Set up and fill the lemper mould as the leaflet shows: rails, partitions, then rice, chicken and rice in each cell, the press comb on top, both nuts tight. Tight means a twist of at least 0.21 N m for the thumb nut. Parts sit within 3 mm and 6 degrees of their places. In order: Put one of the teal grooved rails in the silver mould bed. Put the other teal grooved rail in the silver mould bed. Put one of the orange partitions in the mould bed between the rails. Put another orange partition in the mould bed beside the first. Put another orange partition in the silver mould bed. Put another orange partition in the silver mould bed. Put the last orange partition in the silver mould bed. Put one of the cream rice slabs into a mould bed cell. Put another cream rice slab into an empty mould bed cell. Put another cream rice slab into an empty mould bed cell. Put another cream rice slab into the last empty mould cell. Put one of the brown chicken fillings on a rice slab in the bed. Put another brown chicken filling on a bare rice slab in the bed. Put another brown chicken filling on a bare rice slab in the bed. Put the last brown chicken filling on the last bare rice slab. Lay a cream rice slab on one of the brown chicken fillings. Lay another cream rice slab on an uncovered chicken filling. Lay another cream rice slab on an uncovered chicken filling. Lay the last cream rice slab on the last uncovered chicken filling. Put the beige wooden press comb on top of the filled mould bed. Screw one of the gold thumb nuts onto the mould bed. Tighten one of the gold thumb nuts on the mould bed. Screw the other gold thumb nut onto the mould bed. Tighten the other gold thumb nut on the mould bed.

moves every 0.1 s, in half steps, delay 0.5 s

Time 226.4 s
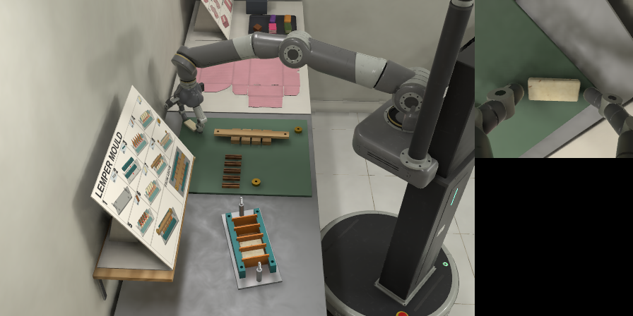C543 R450811634499600502437498577077t500449676i530625657m500549678r470625657e543718606

Rt500505500m500495500
Rt500505500m500495500
Rt500501500m500499500
Rt500503500i500499501m500494499r500498502
Rt500504499i500495505m500491498r500495504
Ri500492507r500493506
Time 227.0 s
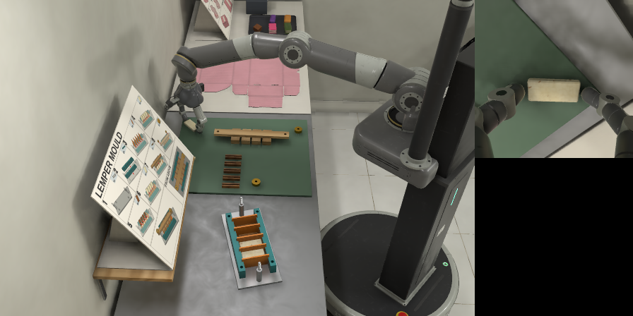C543 R449811634498600502437497577067t500453676i530625657m500542678r470625657e543718606

Rt500506499i500492507m500492499r500492506
R500498500i500492506r500492506
R500490500i500494505r500492506
R502480501i500495503r500492505
R506466493i500495503r500492505
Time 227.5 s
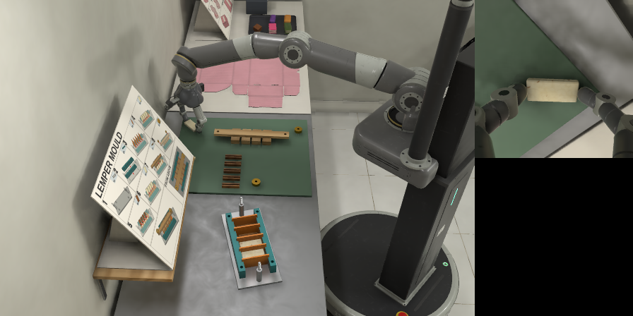C543 R449811634498600502437497577062t500454676i530619662m500540678r470619661e543718606

R512450481i500496503r500492505
R522440461500496500500i500494504
R535440437500490500500i500495503r500495503
R546446420500488500500i500499500r500495503
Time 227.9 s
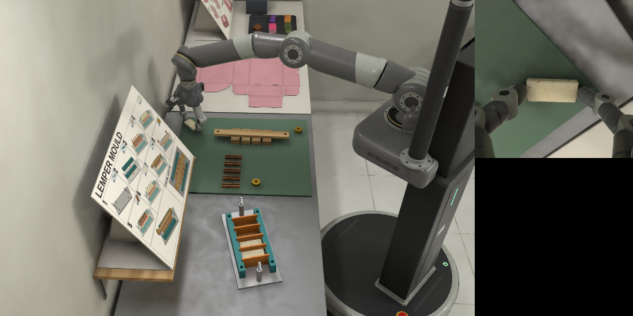C543 R449809634498600502437497577062t500455676i530612667m500540678r470611667e543716606

R553454405500484500500i500499500e544402478
R558462394499478498500i500498501
R559470390499474498500
R557476385499472498500i500496502
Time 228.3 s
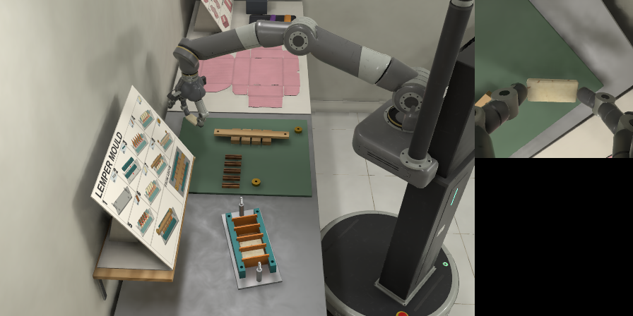C543 R454798625498600502434497575062t500455676i530606671m500540678r470604672e548699604

R557482385499470498500
R554486387499470498500
R553490384501468498500i500498501
R549494383501466498500
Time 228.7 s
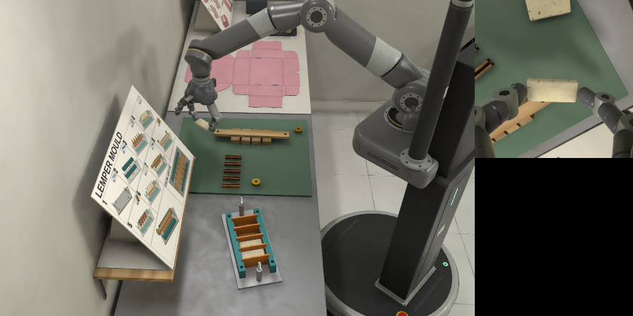C543 R466789603497600502423496564062t500455676i530604672m500540678r470600674e558679598

R547498382499466498500
R543498381499466498500
R541498381500468500500
R540500378500468500500
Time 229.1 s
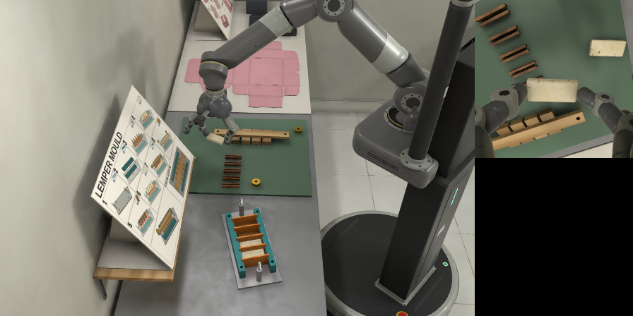C543 R478786577497600502410496544062t500455676i530601673m500540678r470600674e565668589

R536500377499468498500e496500465
R532500378499470498500e490506464
R532502378498474499500e490508455
R530506375498476499500e487514450
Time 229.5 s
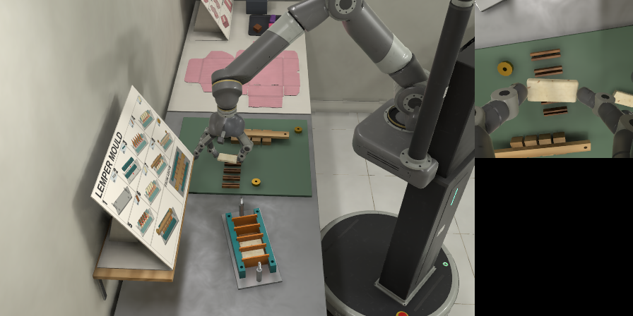C543 R489786548497600501401497516062t500455676i530600674m500540678r470600674e568664580

R528514377500476500500e483522445
R525524386500480500500e481528444
R522534404498488499500e479530450
R516538430498492501500e480528461
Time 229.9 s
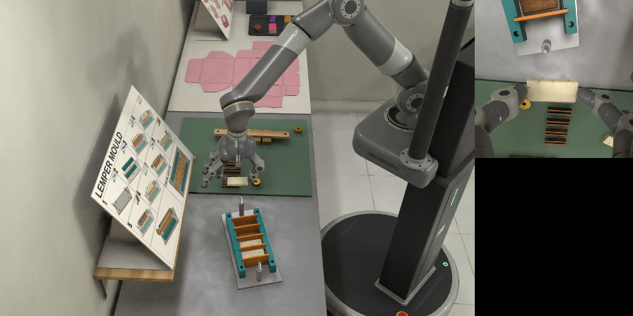C543 R495786524498600500400498497062t500455676i530600674m500540678r470600674e566664570

R507536460e484522477
R503528482e489516488
R502514494e495508496
hold
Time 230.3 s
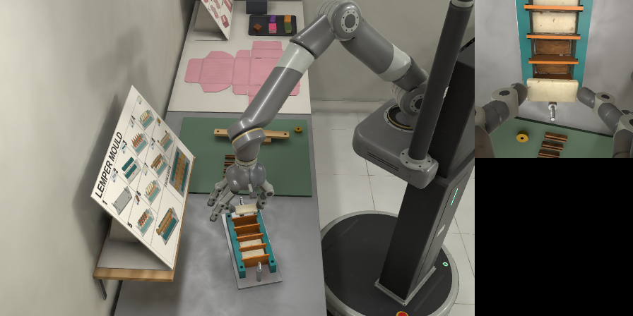C543 R501791499498600500402498482062t500455676i530600674m500540678r470600674e562670558

hold
hold
hold
R499508502
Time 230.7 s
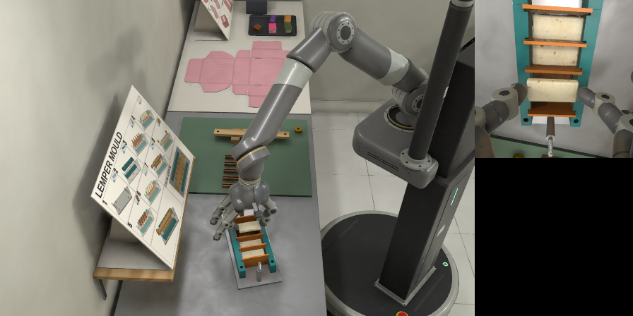C543 R502797493498600500402498481062t500455676i530600674m500540678r470600674e559674554

R498516501
R498524499
R500526500502500501500
R502516501
R500504500
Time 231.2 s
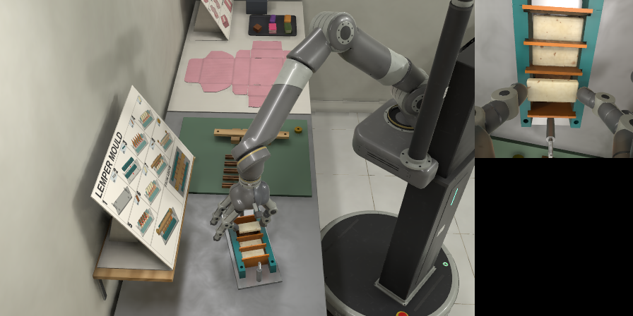C543 R502798493497600499402497481062t500455676i530600674m500540678r470600674e559674555

hold
hold
Rt500504500m500495499
Rt500501500m500498500
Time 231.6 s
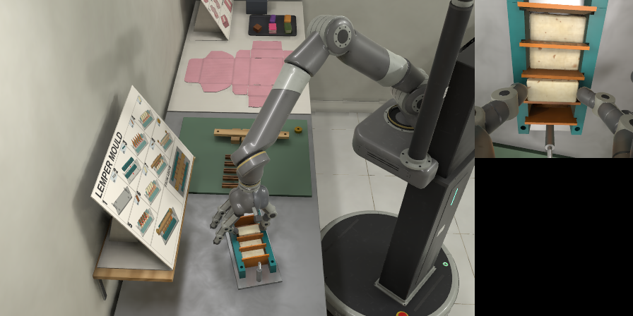C543 R501803494498600500402498481062t500455676i530600674m500540678r470600674e558677553

Rt500499500m500501500
Rt500498500m500502500
Rt500496500m500503500
Rt500495500m500504500
Rt500493500i500512493m500507500r500512493
Rt500493500i500516490r500518489
Rt500497500i500516489r500518488
Rt500501500i500514489r500514490
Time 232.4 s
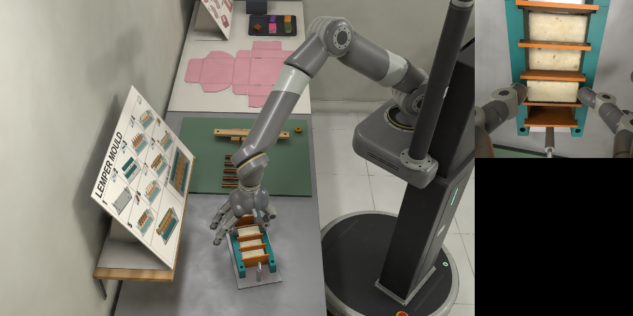C543 R501802493497600500402497481065t500454676i530600674m500542678r470600674e558677553

Rt500502500i500510492r500509493
R500498500i500507494
R500494500i500504497r500502498
R500488500
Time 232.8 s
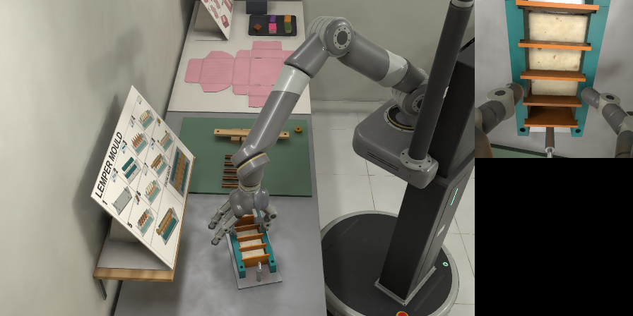C543 R501803493497600500402497481078t500447676i530614666m500548678r470615665e558677553

R502484501r500501499
R501482504r500503497
R497482510500498500500
R489488532500494500500
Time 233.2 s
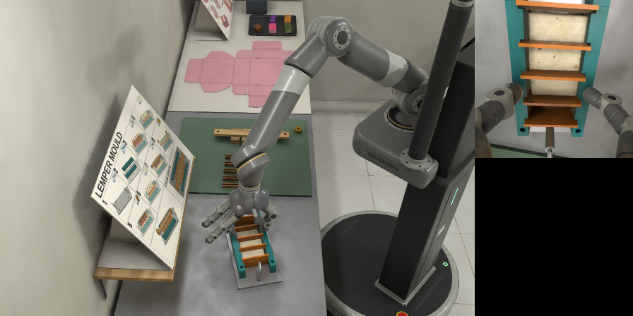C543 R501802493497600500402497481077t500448676i530623658m500548678r470624658e558676553

R478494560500486500500
R470496587500466500500
R464496602500446500500
R461498605499434498500
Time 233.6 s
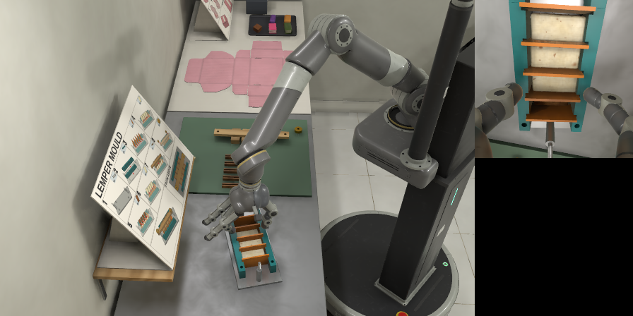C543 R501799494497600500402497480077t500448676i530625657m500548678r470622659e559674554

R461500605501428498500
R459500596500426500500
R460498586500426500500e486526577
R459500582500426500500e485530573
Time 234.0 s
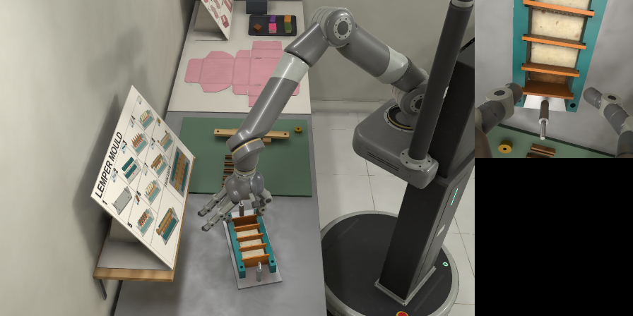C543 R496797509497600500408497462077t500448676i530625657m500548678r470622659e559673566

R457500581500426500500e487530559
R457500577502426501500
R453500574502426501500
R452502571500428500500
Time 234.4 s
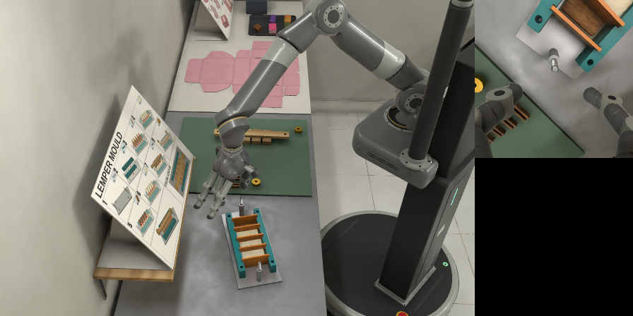C543 R488797530498600498442497419077t500448676i530625657m500548678r470622659e556676583

R450502571500430500500
R448502572502430501500
R446504572502432501500
R441506572500434500500e478560527
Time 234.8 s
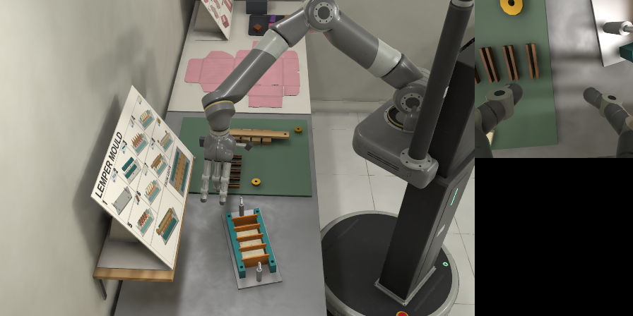C543 R478797548500600497495497400077t500448676i530625657m500548678r470622659e554683595

R434506576500436500500e474582532
R433508578501442502500e471584521
R441510566501454502500e474566497
R451510552501470502500e475550480
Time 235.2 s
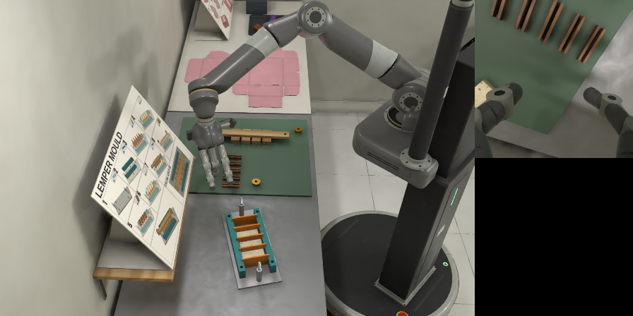C543 R467797564501600498548497412077t500448676i530625657m500548678r470622659e550692601

R464512537501486502500e480540482
R477512520502496501500
R490504507
hold
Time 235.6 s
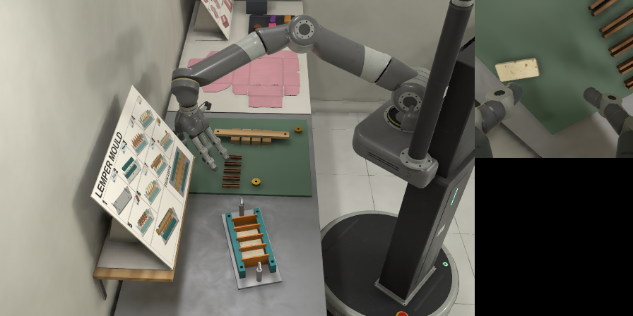C543 R453799581502600498582497443077t500448676i530625657m500548678r470622659e544709604

R499498502501500502500
hold
hold
R500516500
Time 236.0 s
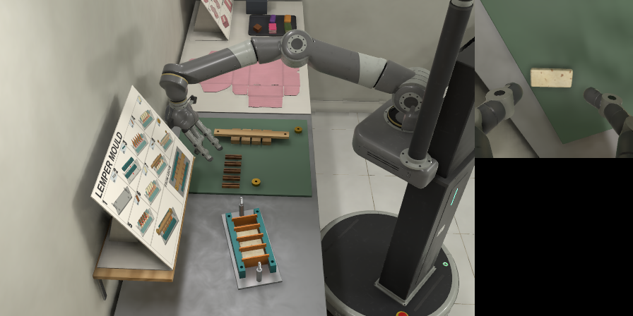C543 R446801588503600498587497451077t500448676i530625657m500548678r470622659e541716601

R502532501500498500500
R502540501
R502536501
R500528500
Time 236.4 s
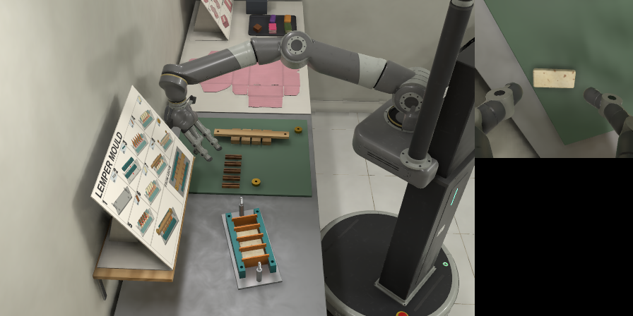C543 R446801588502600499587498451077t500448676i530625657m500549678r470622659e541715601

R500520500
R500512500
hold
hold
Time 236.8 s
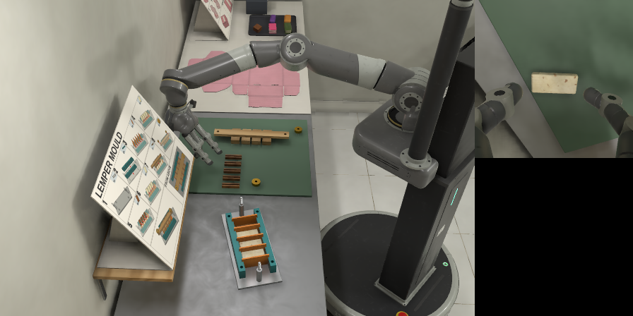C543 R446808588502600499588498452077t500448676i530625657m500549678r470622659e541719601

hold
Rt500509500m500495500r500502498
Rt500511500
Rt500505500m500495500
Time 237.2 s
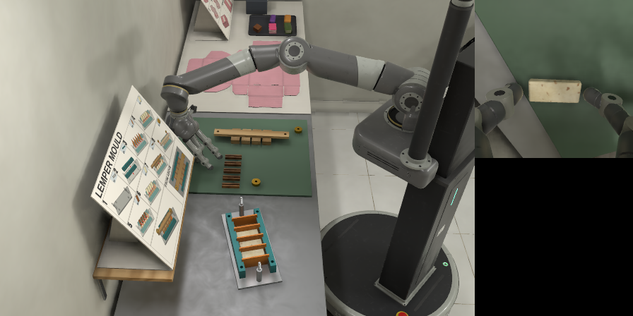C543 R446812588502600499588498452077t500448676i530625657m500549678r470622659e540721601

Rt500505500m500495500r500503497
Rt500501500m500499500
Rt500504499i500497503m500494499r500502498
Rt500505499i500493506m500493499r500497502
Rt500506499i500493506m500492499r500495504
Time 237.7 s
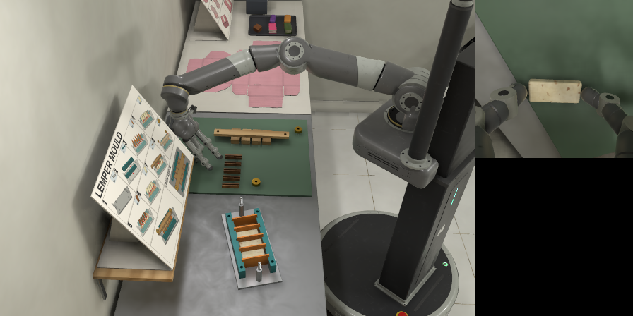C543 R446812588502600499588498452066t500455676i530625657m500544678r470621660e540721601

Ri500492506r500494504
R500496500t500506499i500492506r500497502
R500490500i500492506r500499501
R502480501t500507499i500492505
R506464495i500493504
R514446487500502500500
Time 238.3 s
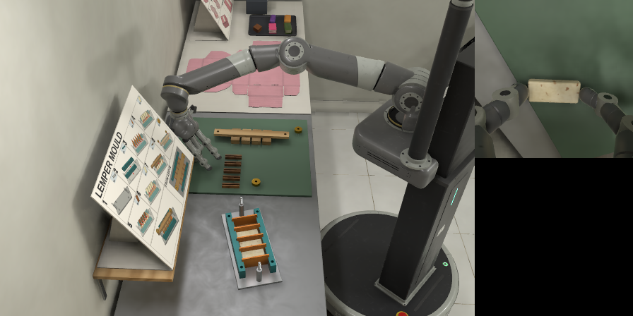C543 R446812588502600499588498452063t500456676i530619662m500542678r470614666e540721601

R529432471500516500500i500494503m500493499
R553428449500536500500i500494503r500499500e534420527
R565436434498552499500e538414520
R568452430499560498500e536408490
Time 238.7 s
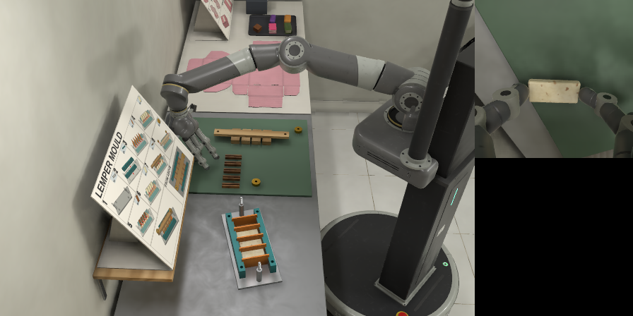C543 R447807588502600499588498452062t500457675i530608670m500542678r470611668e541718602

R567466428499566498500e536404463
R566474425499574498500e536404442
R566480425499578498500e537408423
R562486424501580498500e537418409
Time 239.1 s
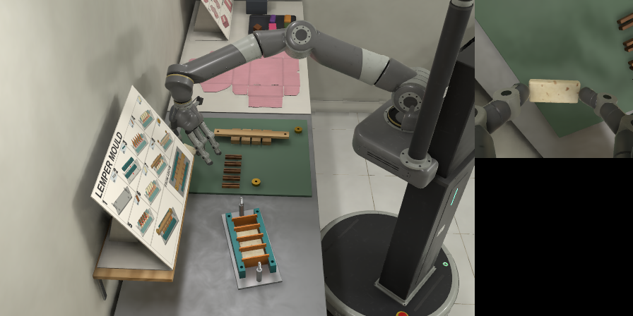C543 R455794579501600499577499437062t500457675i530602673m500542678r470609669e548700606

R556490423501582498500e538432401
R552492423498582499500e535448410
R548496422498580499500
R546498420500580500500
